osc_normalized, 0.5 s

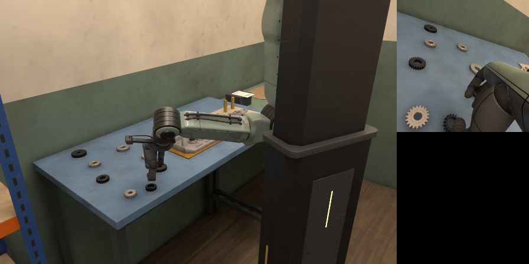R 259 327 45, 4 14 -99, 98 -19 2, 27, tips 22 24 129, 22 88 130, 8 53 89, -13 49 80. Base. Camera -642 552 593, 83 -37 -40, -42 -91 -2

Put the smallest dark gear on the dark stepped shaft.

[-0.054, 0.003, -0.115, 0.002, 0.002, -0.021, 0.53, 0.000, 0.000, 0.000, 0.000, 0.000, 0.000, 0.000, 0.000, 0.000, 0.000, 0.000, 0.000, 0.000, 0.000, 0.000]
